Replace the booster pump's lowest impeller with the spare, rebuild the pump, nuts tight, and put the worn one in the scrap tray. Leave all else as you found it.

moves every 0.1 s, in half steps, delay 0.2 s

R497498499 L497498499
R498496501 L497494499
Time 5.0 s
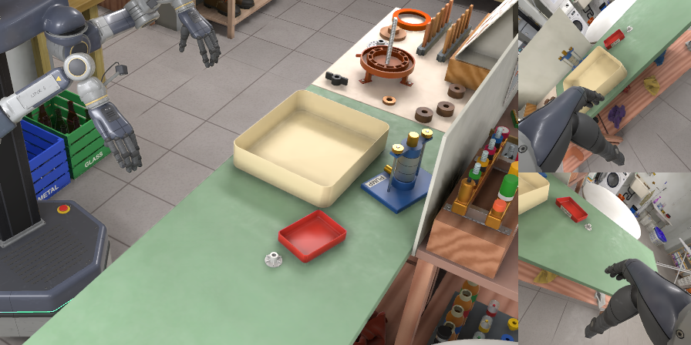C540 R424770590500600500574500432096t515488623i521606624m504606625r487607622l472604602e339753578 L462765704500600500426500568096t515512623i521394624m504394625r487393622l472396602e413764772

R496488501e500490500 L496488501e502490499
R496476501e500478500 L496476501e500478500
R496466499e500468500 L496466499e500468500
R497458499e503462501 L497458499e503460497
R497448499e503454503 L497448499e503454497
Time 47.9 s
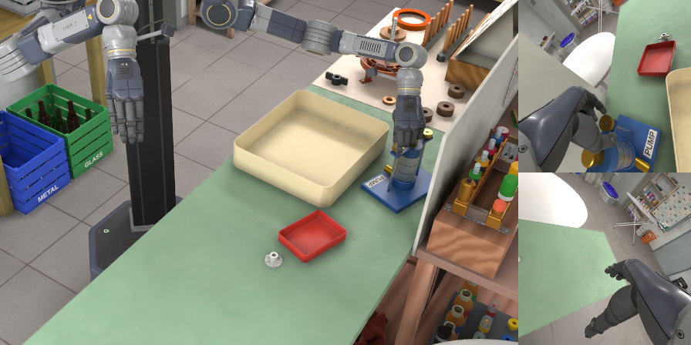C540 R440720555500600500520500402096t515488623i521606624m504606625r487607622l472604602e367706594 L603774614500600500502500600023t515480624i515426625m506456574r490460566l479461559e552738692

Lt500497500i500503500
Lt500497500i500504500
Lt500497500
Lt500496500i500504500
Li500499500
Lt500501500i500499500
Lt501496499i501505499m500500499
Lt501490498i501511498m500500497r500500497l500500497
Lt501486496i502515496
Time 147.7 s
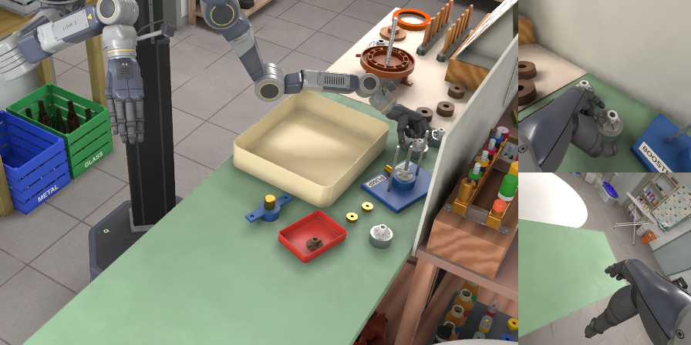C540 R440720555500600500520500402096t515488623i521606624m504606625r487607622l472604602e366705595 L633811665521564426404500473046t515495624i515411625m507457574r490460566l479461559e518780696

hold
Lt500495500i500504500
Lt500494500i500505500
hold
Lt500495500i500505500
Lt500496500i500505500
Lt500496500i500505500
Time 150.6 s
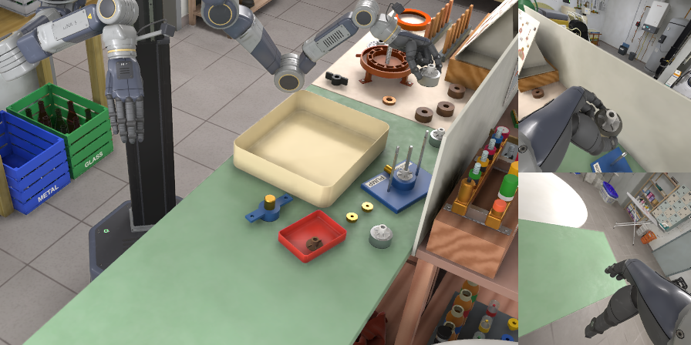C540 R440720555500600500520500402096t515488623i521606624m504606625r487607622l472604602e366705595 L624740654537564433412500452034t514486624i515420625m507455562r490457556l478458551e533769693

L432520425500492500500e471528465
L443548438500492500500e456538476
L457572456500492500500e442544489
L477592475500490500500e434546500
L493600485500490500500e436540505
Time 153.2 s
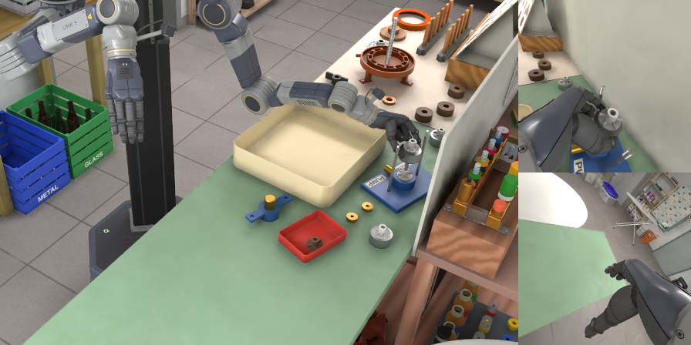C540 R440720555500600500520500402096t515488623i521606624m504606625r487607622l472604602e366705595 L614784624548564441422500437034t514486624i515420625m507455562r490457556l478458551e512783683

L497552503e486506504
L496536502e492504502
L496520502
L497506503
hold
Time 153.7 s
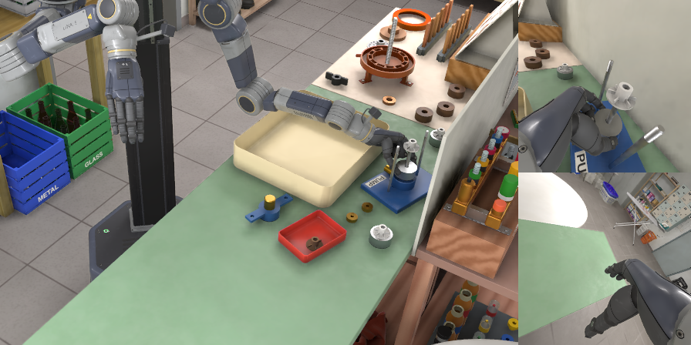C540 R441720555500600500520500402096t515488623i521606624m504606625r487607622l472604602e366705595 L614800624548564440422500437034t514486624i515420625m507455562r490457556l478458551e508785684

L498500501
L498500501
Lt502477496i502522496
Lt501492499i501508499
Lt500501500i500499500
L498498501t500502500i500498500
Lt500503500i500497500
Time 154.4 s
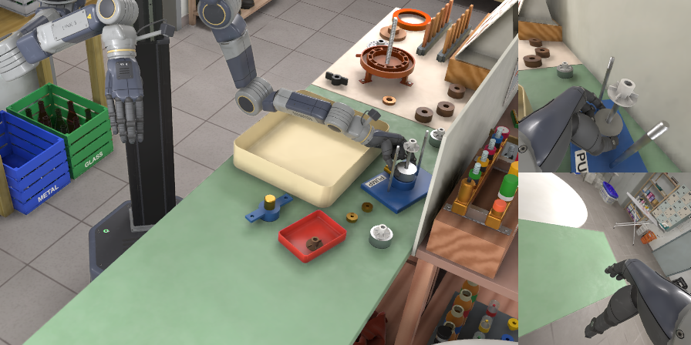C540 R440720555500600500520500402096t515488623i521606624m504606625r487607622l472604602e366705594 L614801624548564441422500437034t516486624i515420625m507455562r490457556l478458551e507785684

Lt500504500i500496500
L497496503t499505500i500495500m500501505r500502504l500501504
L492488510t499503500i500498500m500502507l500501503
L486474517m500501508r500502507l501502506
L485450520m500500506r500500504l500500503
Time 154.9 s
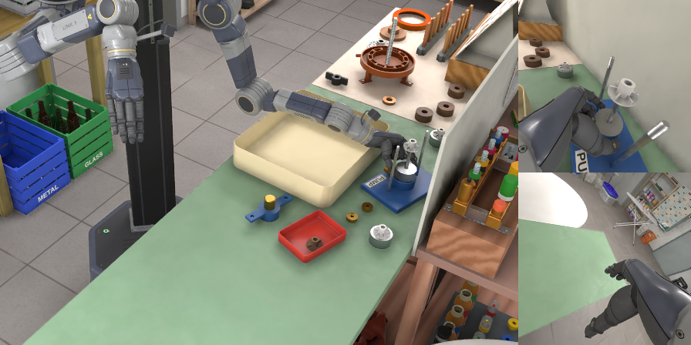C540 R440720555500600500520500402096t515488623i521606624m504606625r487607622l472604602e366705594 L614801624548564441422500437043t515493624i515414625m507456565r490458558l478459552e507785685

L484428518t500499500m500500505r500500504l500500503
L488414512r500500502l500500502
L494410505r500500502
L496418502r500500502e537484494
L496432502l501500501e533484496
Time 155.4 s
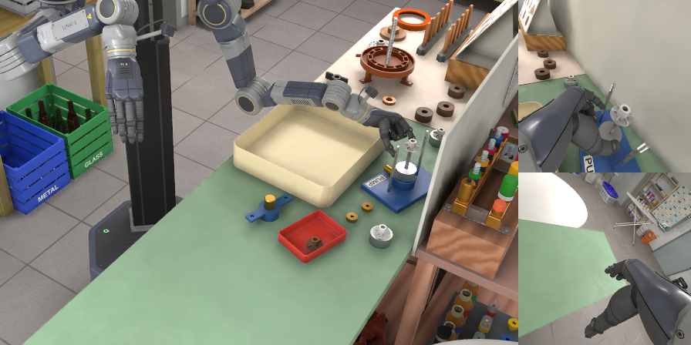C540 R440720555500600500520500402096t515488623i521606624m504606625r487607622l472604602e366705594 L611783628548564441422500437042t515493624i515414625m507457574r490459564l478460558e507785685

L499460503r500501501
Lr500501501
Ll500501501
hold
Lt500497500i500505500
L502504495t500489500i500512500
L509512487t500489500i500512500
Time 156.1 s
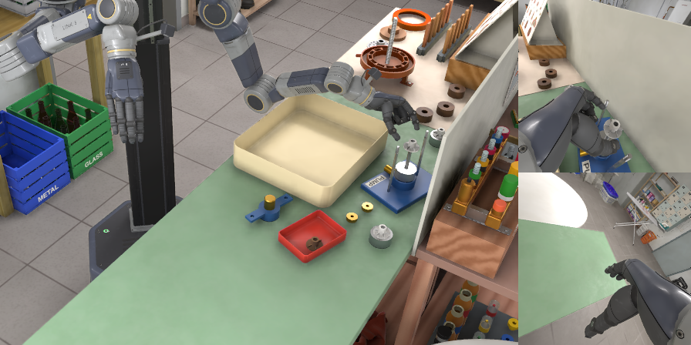C540 R440720555500600500520500402096t515488623i521606624m504606625r487607622l472604602e366705595 L611772628548564441422500437042t515492624i515414625m507457574r490460566l479461559e514782684

L510514484t500490500i500505500
L509512487t500498500i500504500
L507508490t500498500i500502500
L506506493
Lt501489498i501511498m500500499r500500498l500500499
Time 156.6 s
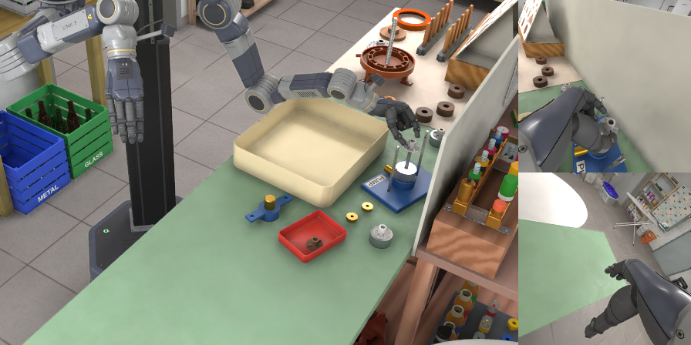C540 R440720555500600500520500402096t515488623i521606624m504606625r487607622l472604602e366705595 L613775625548564441422500437025t515481625i515425625m507457574r490460566l478461560e515782683

L498500501t500496499i500504499m499500500r500500499l501500500
Lt500501500i500498500m500500501r500500501
Lt499504501i499494501m500500501r500500501l500500501
Lt500499501i500501501
Lt500496500i500503500
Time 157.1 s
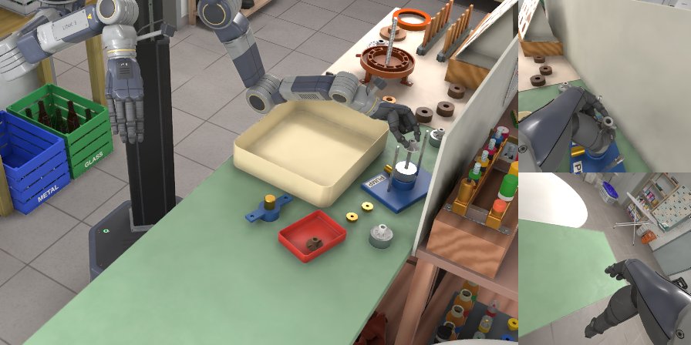C540 R440720555500600500520500402096t515488623i521606624m504606625r487607622l472604602e366705594 L614777624548564441422500437015t515475623i516433624m506457573r490460565l479461559e515781682

Lt500494500i500504500
Lt500495500i500505500
Lt500496500
Lt500496500i500504500
Lt500496500i500505500
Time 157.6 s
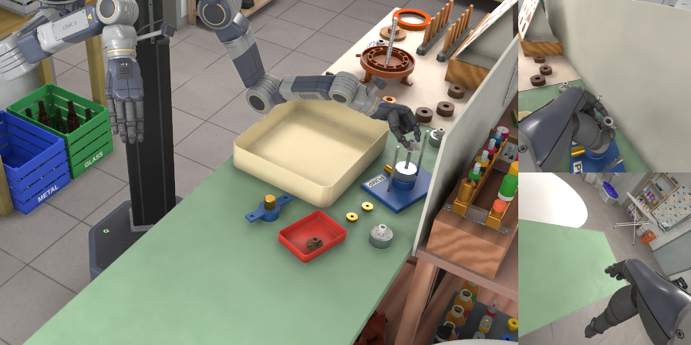C540 R440720555500600500520500402096t515488623i521606624m504606625r487607622l472604602e366705595 L614777624548564441422500437013t515473624i515433625m506457574r490460566l478461560e515782682

Lt500496500i500505500
Lt500496500i500501500
Lt500494498i501507498m500500499r500500499l501500499
Lt501486495i502514495m500500497r500500497l501500497
Lt501481493i503520492
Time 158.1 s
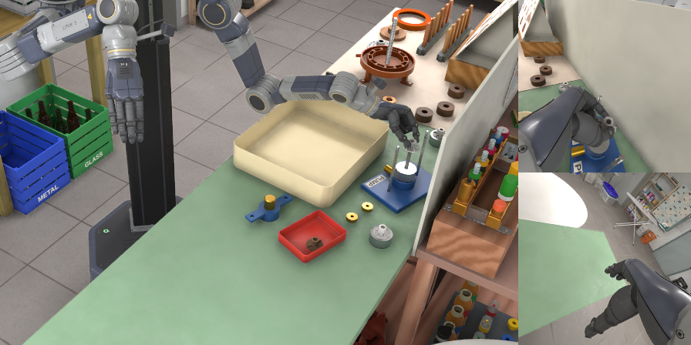C540 R440720555500600500520500402096t515488623i521606624m504606625r487607622l472604602e366705595 L614776624548564441422500437007t515469625i515437626m506457574r490460566l478461560e515781682

Lm500500497r500500497l501500497
Lt502481493m500500497r500500497l501500497
Lm500500497r500500497
Lm500500497r500500497l500500498
Lm500500497r500500497l500500498
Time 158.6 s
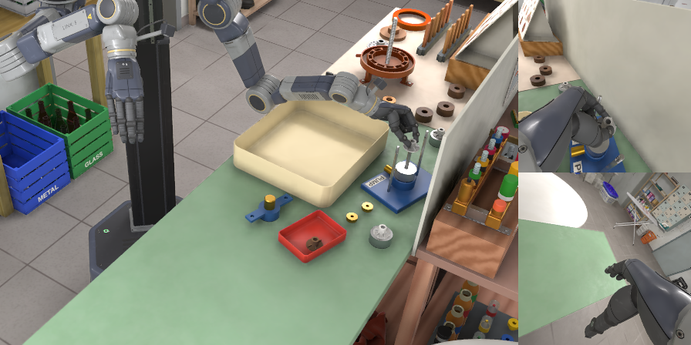C540 R440720555500600500520500402096t515488623i521606624m504606625r487607622l472604602e366705595 L614777624548564441422500437005t515468624i515439625m507456570r490460562l479461556e515782682

hold
Lm500500497r500499498l500499498
hold
L499494503m500500497r500499498
hold
Lm500499498r499499499l500499499
L496496502
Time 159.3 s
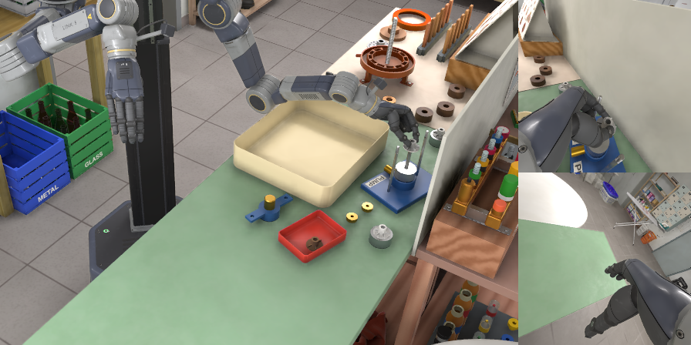C540 R440720555500600500520500402096t515488623i521606624m504606625r487607622l472604602e366705595 L614776624548565441422500437005t515467624i515439625m507456564r491459557l479460552e515781682

hold
L496500502r500498499l500499499
L497510503
L497526503
L496546502
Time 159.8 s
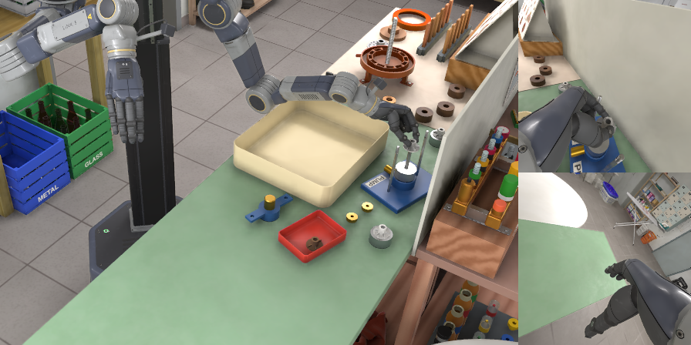C540 R440720555500600500520500402096t515488623i521606624m504606625r487607622l472604602e366705595 L614777624548564441422500437006t515467624i515439625m507455563r490458556l478459551e515782682

L498560501
L498568501
L498562501
L498548501t499481493i503518494
L496538502
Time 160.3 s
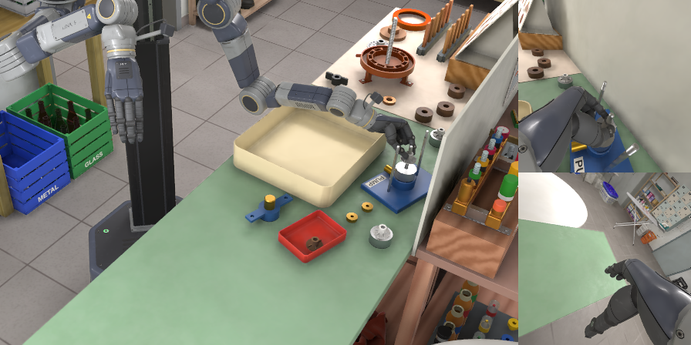C540 R440720555500600500520500402096t515488623i521606624m504606625r487607622l472604602e366705594 L614789624549564440422500437006t517468624i516439625m507455563r490457556l478458551e510784683

L499530503e497502508
L499522503
hold
hold
hold
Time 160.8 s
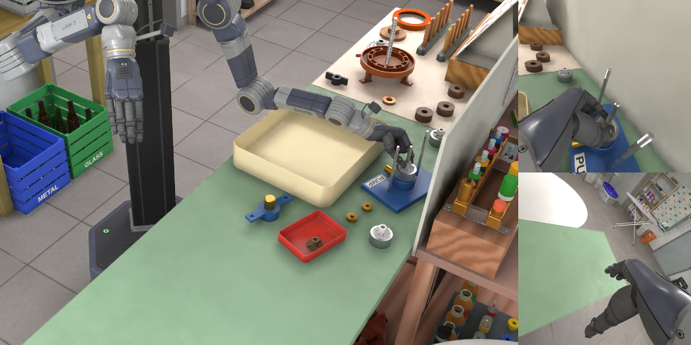C540 R440720555500600500520500402096t515488623i521606624m504606625r487607622l472604602e366705594 L614795624549564440422500437006t517468624i515439625m507455563r490457556l478458551e508785684

Lt498486495i502514495
L498510501t500495499i501505499
Lt500501500i500499500
Lt500502500i500498500
L498508501t499503500i499497500
L497504503t499504500i500496500
L492496510t497514500i500486500m500501505r500502504l500501504
L487486519t496525500i500475500m500501504r500501504l500501503
L487472539t496528499i500472499m500500506r500502507l501502506
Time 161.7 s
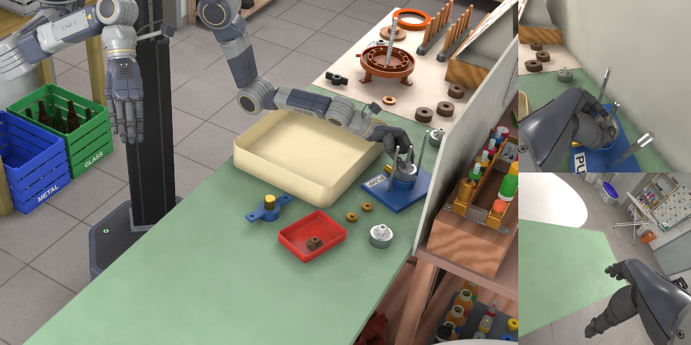C540 R440720555500600500520500402096t515488623i521606624m504606625r487607622l472604602e366705594 L614796624548564440422500437010t519470624i515436625m507455563r490457556l478458551e508785684

L495464560t499515500i500486500m499500506l500500503
L517476580t500504500i500497500m499500506r500500504l500500503
L538492592m500500505r500500502l500500502
L551504595t500498500i500502500r500500502
L554510594e519492527
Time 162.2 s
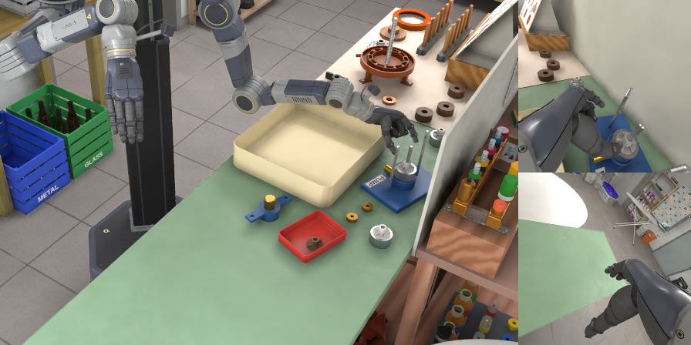C540 R440720555500600500520500402096t515488623i521606624m504606625r487607622l472604602e366705594 L615790639548564441422500437049t515497624i515410625m506456572r490459564l478460557e505786688

L554510594r500500502l501500501
L554510594
L554512594
L554512594l500501501
L554514592
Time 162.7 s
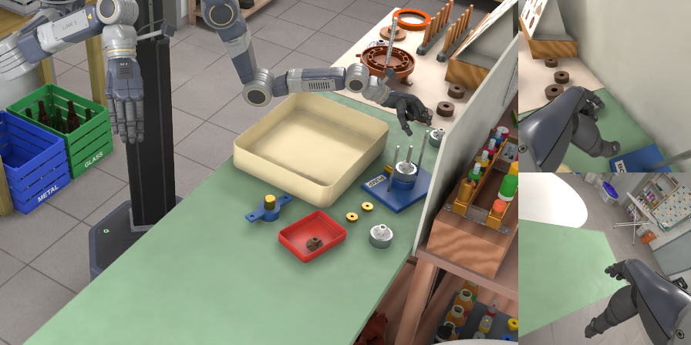C540 R440720555500600500520500402096t515488623i521606624m504606625r487607622l472604602e366705594 L631793665548564440422500437047t515495624i515411625m507456574r490459566l479460559e511784694

L548516586499500498500
L535524565
L523532540
L519538507
L518540483
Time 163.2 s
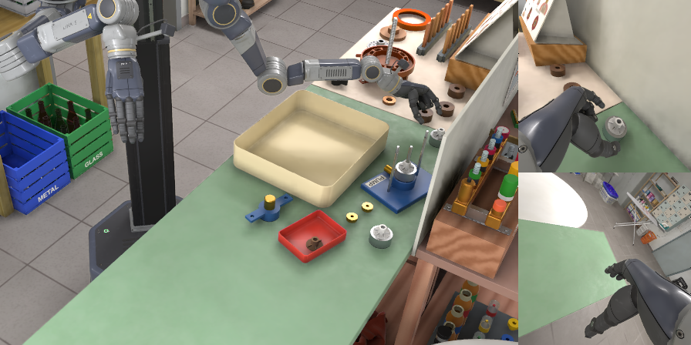C540 R441720555500600500520500402096t515488623i521606624m504606625r487607622l472604602e366705594 L644799687548564440422500437047t515495624i515411625m507456574r490459566l479461560e520778702

L510524484
L500506496
hold
hold
L505508491
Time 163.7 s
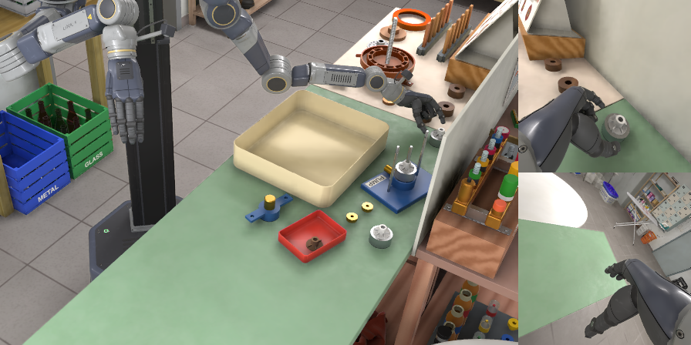C540 R441720555500600500520500402096t515488623i521606624m504606625r487607622l472604602e366705595 L648806685548564440422500437047t515495624i515411625m507456574r490459566l479461560e523776701

L512516483
L513518481
L512516483
L509512487
L507506490
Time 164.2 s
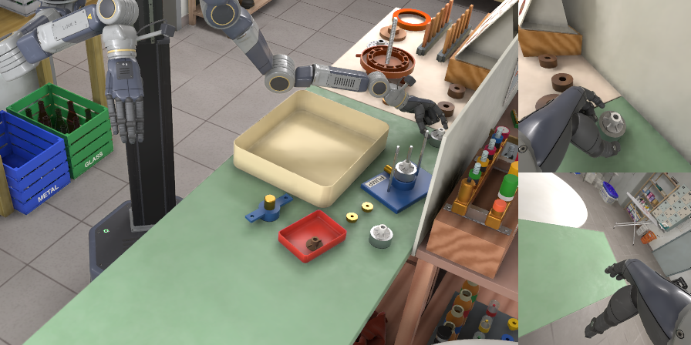C540 R441720555500600500520500402096t515488623i521606624m504606625r487607622l472604602e366705594 L650810681548564440422500437047t515495624i515411625m507456574r490459566l479461560e526774699

L500504496
hold
L498498501
hold
Lt500495500i500505500
Lt500494500i500506500
Li500506500
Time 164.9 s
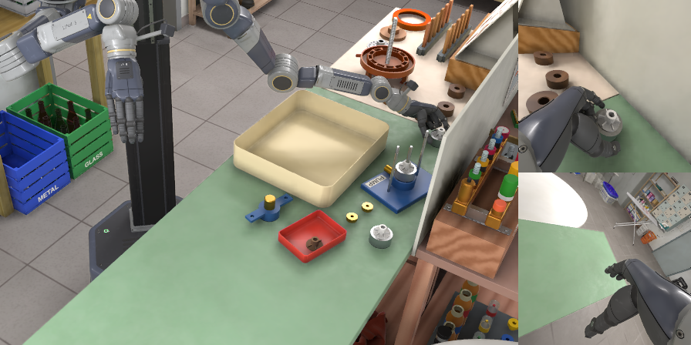C540 R440720555500600500520500402096t515488623i521606624m504606625r487607622l472604602e366705595 L652812680548564440422500437047t515495624i515411625m507456574r490459566l479461560e528773698

Lt500495500i500506500
Lt500495500i500505500
Li499500500
Lt500496500i500505500r500500499
Lt501485498i501517498m500500497r500500497l500499498
Lt502475496i503528495l501500497
Lt502472495i503529494m500500497r500500497l501499497
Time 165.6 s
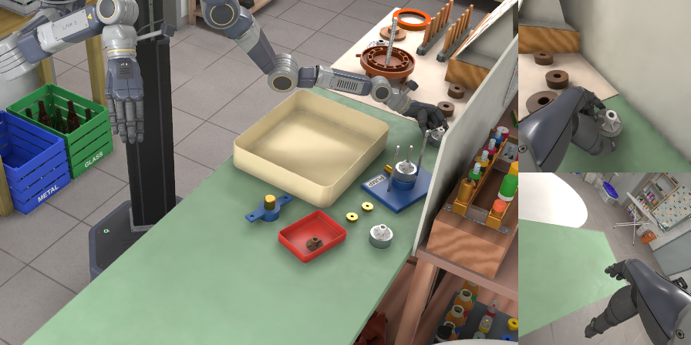C540 R440720555500600500520500402096t515488623i521606624m504606625r487607622l472604602e366705595 L652811679548564440422500437036t515488624i515418625m507456574r490459566l479461560e528773698

L496496502t502470494i503530493m500500497r500500497l501499498
L498486501m500500497r500500497l501500498
L498470501m500500497r500500497l500500498
L494444496m500500497r500500497l500500498
L485426491
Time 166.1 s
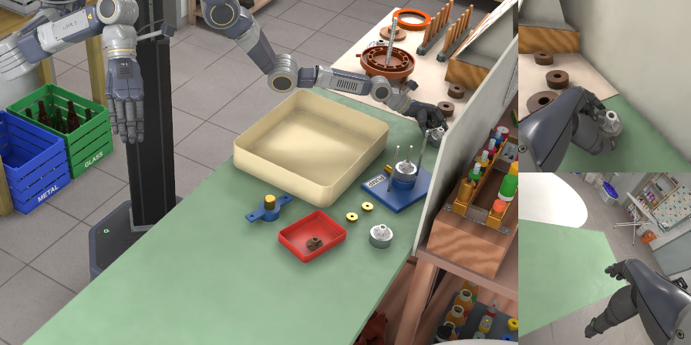C540 R441720555500600500520500402096t515488623i521606624m504606625r487607622l472604602e366705595 L652811680548564440422500437034t514487624i514421625m507456569r490459562l479460556e528773698

L470414474m500500497r500499497l500499498
L454414457500500500500
L440430442m500500497l500499498
L431444433m500499498r499499498
L427454428
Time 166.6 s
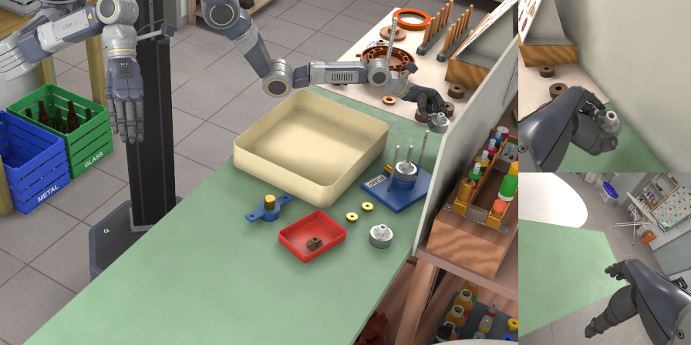C540 R440720555500600500520500402096t515488623i521606624m504606625r487607622l472604602e366705595 L646792674549564441422500437034t514487624i514421625m507456565r490459558l479459553e523777696

L424460427
L423464423
L423464423
L424464423e480510485
L432468419e491504485
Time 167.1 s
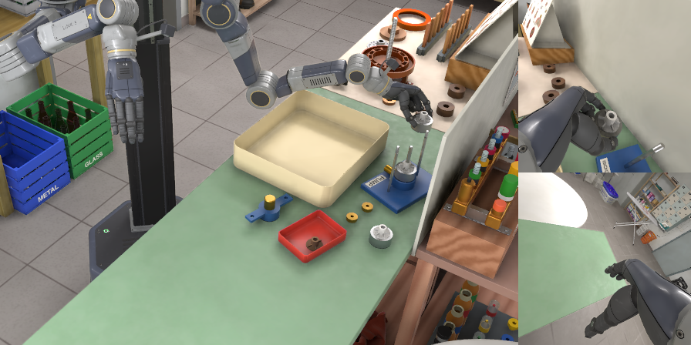C540 R440720555500600500520500402096t515488623i521606624m504606625r487607622l472604602e366705595 L626780654549564441423500437034t514487624i514421625m507455563r490458556l478459551e513783689

L452474414500500500500e507496477
L476482414e522488472
L502490428
L516496449
L512498474
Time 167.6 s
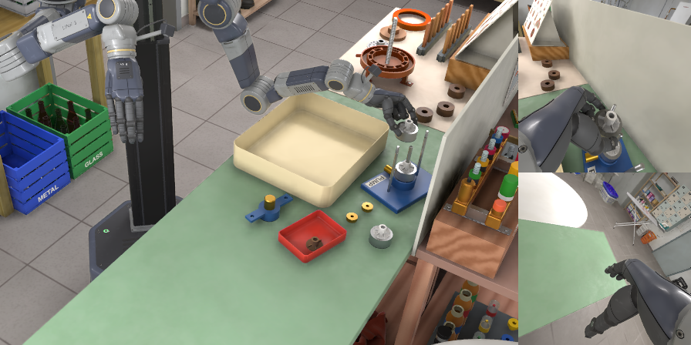C540 R440720555500600500520500402096t515488623i521606624m504606625r487607622l472604602e366705594 L612773631549564441423500436034t514487624i514421625m507455563r490458556l478459551e512783683

hold
hold
hold
L496500502
L498508501
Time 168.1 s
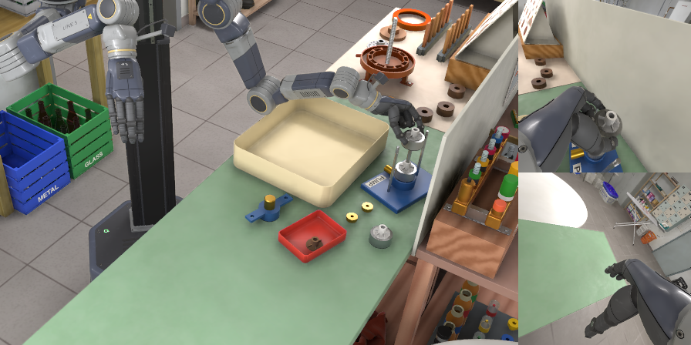C540 R440720555500600500520500402096t515488623i521606624m504606625r487607622l472604602e366705595 L614773624549564441423500437034t514487624i514421625m507455563r490458556l478459551e516781680

L499524503
L497536503
L497534503
L496526502
L496526502
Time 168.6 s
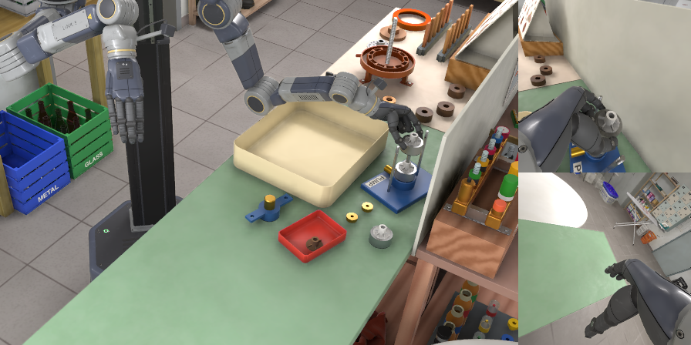C540 R440720555500600500520500402096t515488623i521606624m504606625r487607622l472604602e366705595 L615778624549564441423500437034t514487624i514421625m507455563r490458556l478459551e513782681

L496530502
L496540502
L496546502
L496536502
L498520501
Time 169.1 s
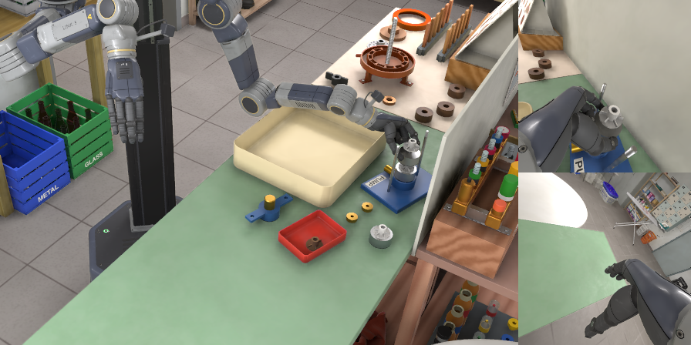C540 R440720555500600500520500402096t515488623i521606624m504606625r487607622l472604602e366705595 L614788624549564441423500437034t514487624i514421625m507455563r490458556l478459551e509784682

L498506501
L496502502
hold
hold
L499500503t501477496i503523496r500499500
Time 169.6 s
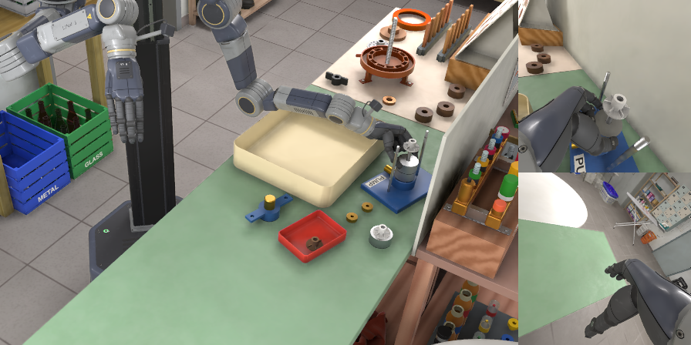C540 R440720555500600500520500402096t515488623i521606624m504606625r487607622l472604602e366705595 L614794624549564440423500437034t515487624i514421625m507455563r490458556l478459551e508785682

Lt500492499i501508499
L499498503t500501500i500499500r500501500
Lt500502500i500498500r500501500
L498498501t500503500i500497500
L496498502t500504500i500496500
L493492508t500504500i500495500m500501505r500501504l500501501
L489482514t500502500i500497500m500502507l500502505
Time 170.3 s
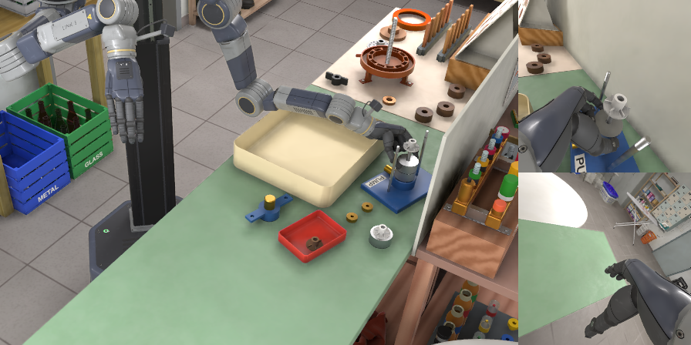C540 R440720555500600500520500402096t515488623i521606624m504606625r487607622l472604602e366705594 L614794624549564441423500437039t515490624i515418625m507455563r490459556l478459551e508785682

L484464518i500499500m500502508r500501507l500501504e501500511
L483448521m500500506
L487434515t500499500r500500504l501500502
L492426506m500499502r500500502
L496434502r500500502l500500502
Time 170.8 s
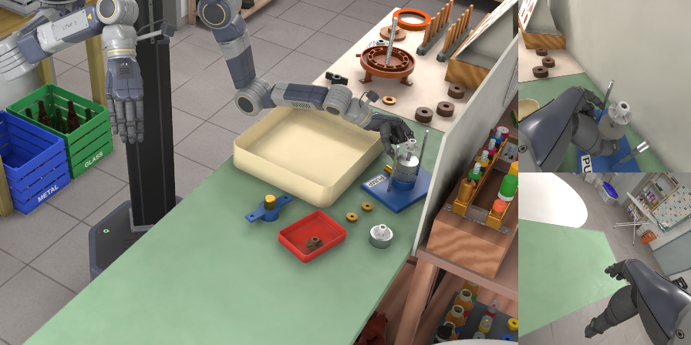C540 R440720555500600500520500402096t515488623i521606624m504606625r487607622l472604602e366705594 L611787627549564441423500437043t515493624i515414625m507457572r490460563l478460556e507785684

L497448503m500500501l500500502
L496470502
L498488501
Ll500500501
hold
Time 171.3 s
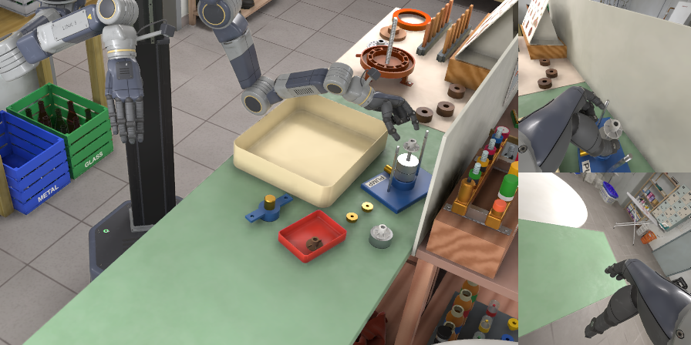C540 R440720555500600500520500402096t515488623i521606624m504606625r487607622l472604602e366705594 L611772628549564441423500437042t515492624i515414625m507456574r490460566l478460558e512783682

hold
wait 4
L504506494t500492500i500509500
L509514487t500489500i500512500
L511514486t500489500i500512500
L509512487t500492500i500505500
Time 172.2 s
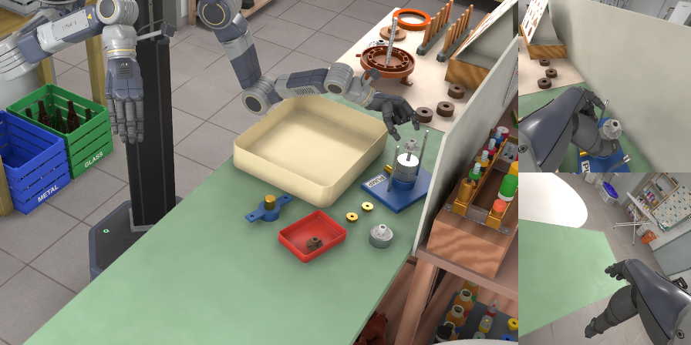C540 R440720555500600500520500402096t515488623i521606624m504606625r487607622l472604602e366705595 L611773628549564441423500437040t515491624i515416625m507456574r490460566l478460559e512783682

L507510490t500498500i500503500
L504506494t500498500
L501502497t500498499i501505499
Lt500489498i501513498m500500498r500500498l501500498
Lt500499500i500499500m499500500r500500501l501501500
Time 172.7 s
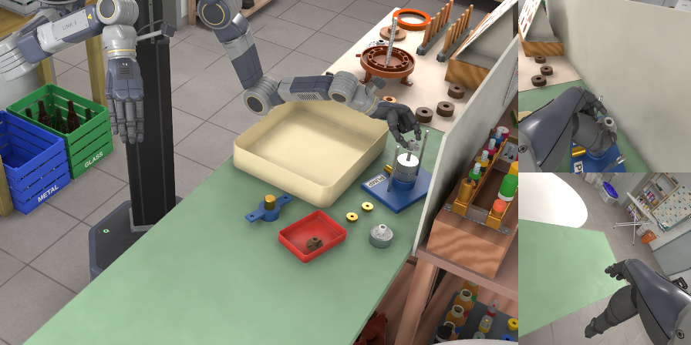C540 R440720555500600500520500402096t515488623i521606624m504606625r487607622l472604602e366705595 L614776624549564441423500437023t515480624i515427625m507456574r490460566l478460559e514782680

Li499496501r500500501
Lt499501501i499500501r500500501
Lt500497500i500504500m500500501
Lt500495500i500505500
Lt500495500i500505500
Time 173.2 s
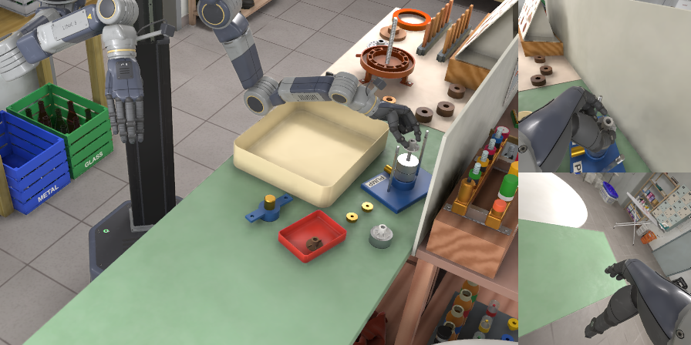C540 R440720555500600500520500402096t515488623i521606624m504606625r487607622l472604602e366705595 L614777624549564441423500437019t515477624i515429625m506456574r490460566l479461559e514782680

Lt500496500
Lt500496500i500505500
Lt500501500i501506500
Lt500501500i500502500
Lt500493498i501508497m500500499r500500499l500499499
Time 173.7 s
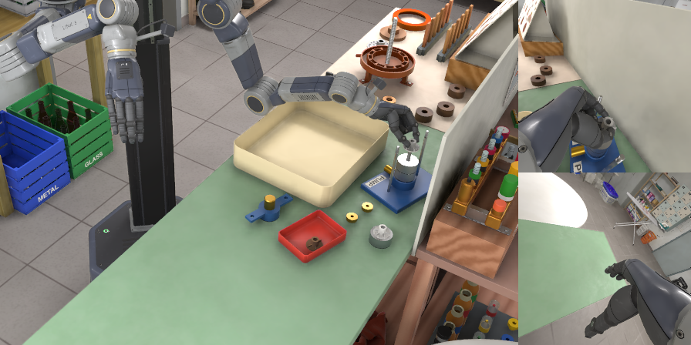C540 R440720555500600500520500402096t515488623i521606624m504606625r487607622l472604602e366705595 L614777624549564441423500437010t515471624i515436626m506457574r490460566l479461559e514782680

Lt502483495i502513495m500500497r500500497l500500498
Lt502479493i503517493l501500497
Lm500500497r500500497l501500497
Lt502480494i503517494m500500497r500500497
Lm500500497r500500497l500500498
